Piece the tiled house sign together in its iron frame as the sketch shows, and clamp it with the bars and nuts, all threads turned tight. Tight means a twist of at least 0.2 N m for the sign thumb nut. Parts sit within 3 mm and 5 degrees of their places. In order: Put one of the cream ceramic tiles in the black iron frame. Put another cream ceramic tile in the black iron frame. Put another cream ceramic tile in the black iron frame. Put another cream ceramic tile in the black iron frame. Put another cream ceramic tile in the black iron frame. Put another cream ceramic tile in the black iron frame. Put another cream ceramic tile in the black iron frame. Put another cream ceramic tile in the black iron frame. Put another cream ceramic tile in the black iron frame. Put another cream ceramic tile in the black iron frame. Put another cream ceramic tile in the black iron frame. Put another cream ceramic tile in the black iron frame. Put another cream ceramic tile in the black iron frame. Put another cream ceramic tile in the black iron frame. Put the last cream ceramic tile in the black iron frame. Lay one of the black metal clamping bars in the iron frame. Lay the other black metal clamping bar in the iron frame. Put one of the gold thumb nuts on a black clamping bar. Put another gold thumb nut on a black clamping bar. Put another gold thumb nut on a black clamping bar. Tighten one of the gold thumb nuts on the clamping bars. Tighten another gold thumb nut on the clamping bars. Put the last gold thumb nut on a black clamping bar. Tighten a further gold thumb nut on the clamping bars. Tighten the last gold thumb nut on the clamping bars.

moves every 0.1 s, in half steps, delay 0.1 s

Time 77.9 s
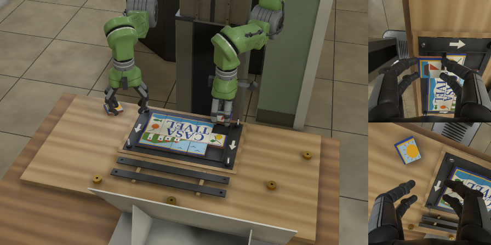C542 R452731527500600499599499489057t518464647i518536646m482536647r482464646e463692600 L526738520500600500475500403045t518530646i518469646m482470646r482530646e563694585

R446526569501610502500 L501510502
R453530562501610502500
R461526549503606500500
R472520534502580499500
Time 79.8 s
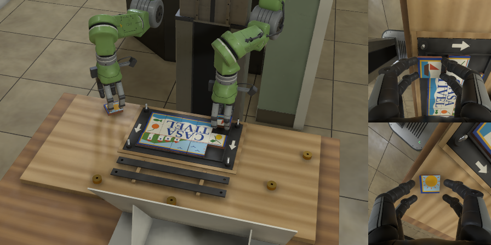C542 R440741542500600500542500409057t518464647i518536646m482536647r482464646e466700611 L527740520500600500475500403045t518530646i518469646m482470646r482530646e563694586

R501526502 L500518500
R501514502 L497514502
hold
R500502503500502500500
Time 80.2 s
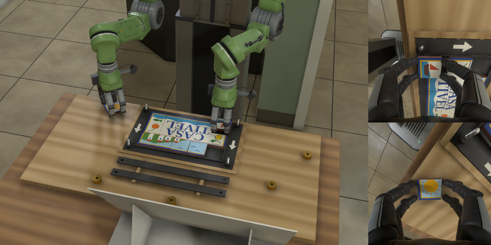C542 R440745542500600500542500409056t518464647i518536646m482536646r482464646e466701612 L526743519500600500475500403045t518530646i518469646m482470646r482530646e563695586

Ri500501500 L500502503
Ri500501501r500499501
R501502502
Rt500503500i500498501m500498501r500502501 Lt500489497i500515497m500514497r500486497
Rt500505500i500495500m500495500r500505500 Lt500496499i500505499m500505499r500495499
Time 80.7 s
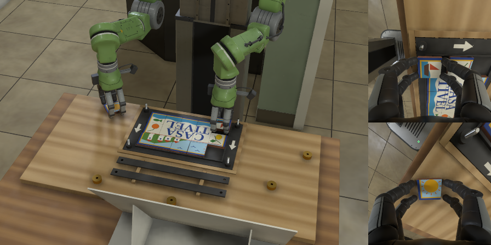C542 R440745542500600500541500409056t518464647i518535647m482536647r482464647e466701612 L526743520500600500475500403045t519530646i518469646m482470646r482530646e563695586

Rt500505500i500495500 Lt500501500i500499500m500499500r500501500
Rt500505500i500495500m500495500r500505500 Lt500501500i500499500m500499500r500501500
Rt500502500i500498500m500498500r500502500 Lt500502500i500498500m500498500r500502500
Rt500507498i500489498m500490498r500510498 Lt500502500i500498500m500498500r500502500
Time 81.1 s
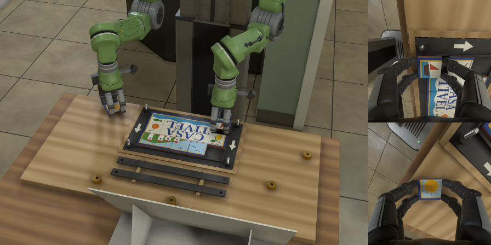C542 R440745542500600500541500409048t518469647i518533647m482532647r482467647e466701612 L526743520500600500475500403049t519532646i518468646m482468646r482532646e563695586

R500504503500498500500t500512496i500481495m500481495r500518495 Lt500503500i500497500m500497500r500503500
Rt500515496i500477494m500477494r500522494 L501496502490500502500t500502500i500498500m500498500
Rm500478494 L500492500481500504500
Rr500520495 L497494492485500503500
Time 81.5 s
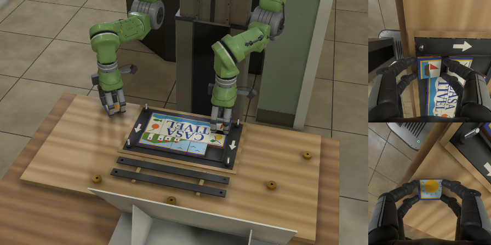C542 R440745542500600499542499409045t518470646i518531646m482530646r482470646e466701612 L526743519499600493475493403053t519535646i518465646m482466646r482535646e565696589

R501498504m500479494r500519495 L493496480t500501500m500499500
R500478503t500513497i500480495m500480495r500518496 L493498476i500499501m500499501
R502454499500498500500i500481495m500481495 L494498477
R518446487500476500500t500512497r500517496 L498500487
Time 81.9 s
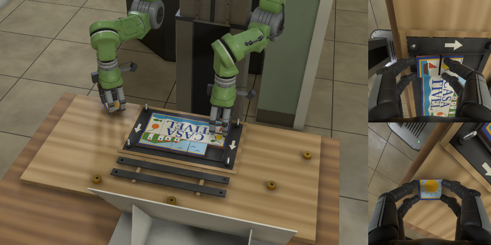C542 R440741542500600499543499410045t518470646i518531646m482530646r482469646e466700612 L525742515498600491475491404055t519535646i518464647m482464647r482535646e563697586

R539450475501450502500i500482496m500482496e491466480 L499498496e498502497
R562468459503432500500i500483496m500483496r500517496e495478489 L500484500504500499500e492500486
R582484446502422499500 L500470500509502499500
R594488432502418499500 L502462499510500498500r500501501
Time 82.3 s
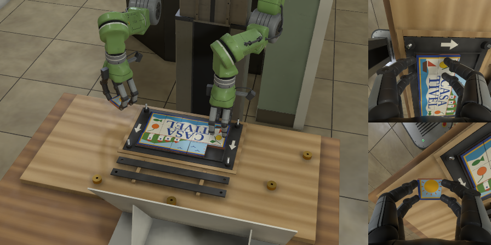C542 R452734534499600500578501437045t518470646i518531646m482530646r482469646e464695606 L525739514499600494475494403055t519536646i518464647m482464647r482535646e562696583

R601480427499416498500 L503462498509500499500
R603478428499416498500 L517468486506500498500
R603480428499416498500 L538476471506500498500
R605484427499418498500t500511497r500516496 L563484454t500500501
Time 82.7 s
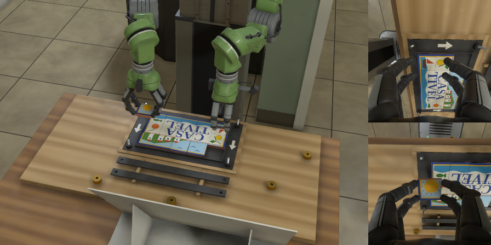C542 R473730518499600501600501494045t518470646i518531646m482530646r482470646e466691591 L529733511500600499475499403055t519536646i518464647m482464647r482536647e559692579

R605490427498418497500 L584490439
R605498427498416497500 L598488427
R605504427499416498500 L602488422
R605510427499416498500 L593500430
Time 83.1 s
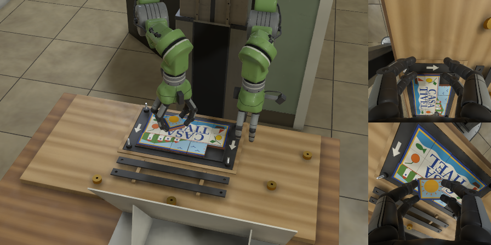C542 R496730502499600501585500552045t518470646i518531646m482530646r482469646e475686574 L548730496499600501475500403055t519536647i518464647m482464647r482536647e558690569

R602514429498418497500 L578514443
R589514438498418497500 L551518462
R572510450498422497500 L530512479
R549506466497440495500 L511504492
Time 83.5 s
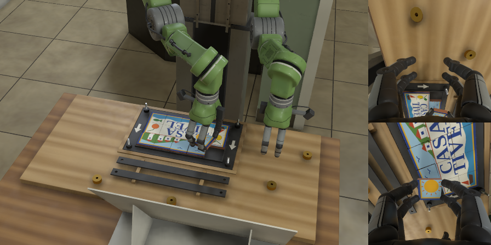C542 R515734489499600502541499591045t518470646i518531646m482530646r482469646e485678559 L560734487499600501475500403055t519536647i518464647m482464647r482536647e559690562

R528506481495464496500
R510522493496484498500
R502536499
R497530502
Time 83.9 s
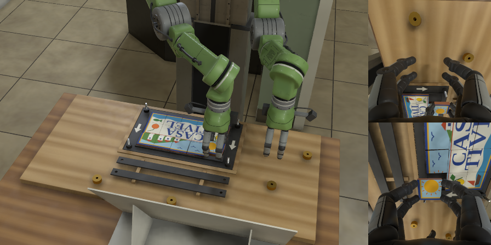C542 R519738486500600501525499597045t518470646i518531646m482530646r482469646e488677556 L561734486500600500475500403055t519536647i518464647m482464647r482536647e559690561

hold
R498500501 L500498503
hold
hold
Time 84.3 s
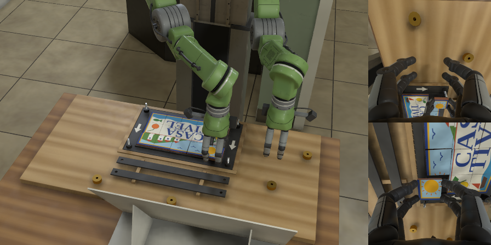C542 R519740486500600500525500597045t518470646i518531646m482530646r482469646e487678557 L561734486500600500475500403055t519536647i518464647m482464647r482536647e559690562

hold
L497498502
R498496504 L497498502
hold
hold
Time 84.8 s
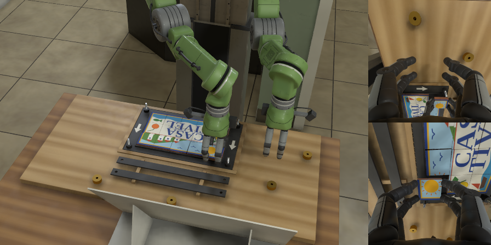C542 R519740486500600500525500597045t518470646i518531646m482530646r482469646e487678557 L560734486500600500475500403055t519536647i518464647m482464647r482536647e559690562

hold
R501498502500498500500 L501498504500498500500 B500500499
R508498501 L507498507 B500500495
R517498503500496500500 L516498509500496500500 B500500490
R524498503500494500500 L524498510500494500500 B500500486
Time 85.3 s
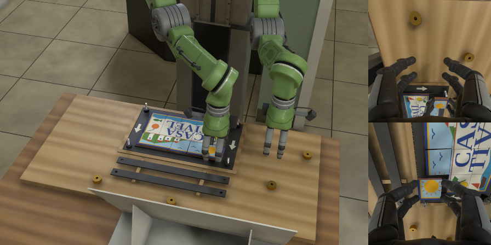C542 R519740486500600500525500597045t518470646i518531646m482530646r482469646e488677557 L560734486500600500475500403055t519536647i518464647m482464647r482536647e559690562

R529498504500492500500 L529498514499492498500 B500500483
R531498503499492498500 L532498514499492498500 B500500481
R532498504499492498500 L532498514500492500500 B500500481
R529498504500494500500 L529498514500494500500 B500500482
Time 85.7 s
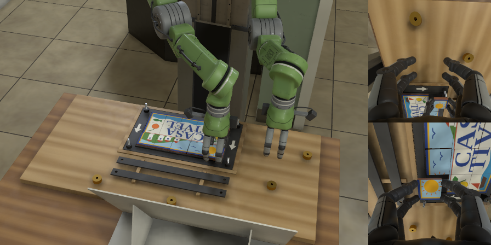C542 R519740486500600500524500597045t518470646i518531646m482530646r482469646e488675557 L561733486500600500476500403055t519536647i518464647m482464647r482536647e557690562

R525498504500494500500 L526498513502494499500 B500500484
R518498505 L519498509 B500500488
R509498503 L509498506500498500500 B500500493
R504498502497498500500
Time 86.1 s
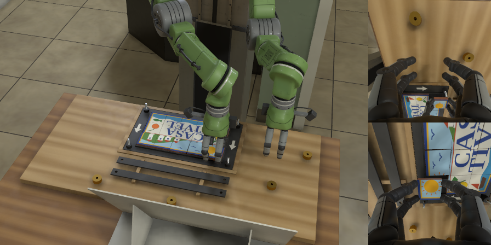C542 R519740486500600501525499597045t518470646i518531646m482530646r482469646e488674557 L560733486500600500475500403055t519536647i518464647m482464647r482536647e556690561

hold
R498496501500500500500 L500498503
hold
hold
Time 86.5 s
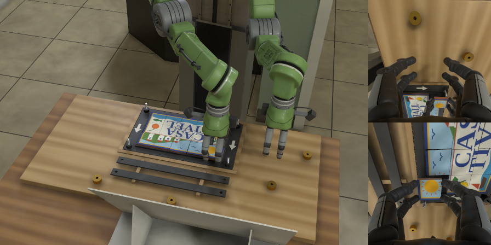C542 R519740486500600500525500597045t518470646i518531646m482530646r482469646e488674557 L560733486500600500475500403055t519536647i518464647m482464647r482536647e556690561

hold
R498500504500498500500
R498502504500496500500
R498510504
R498516504
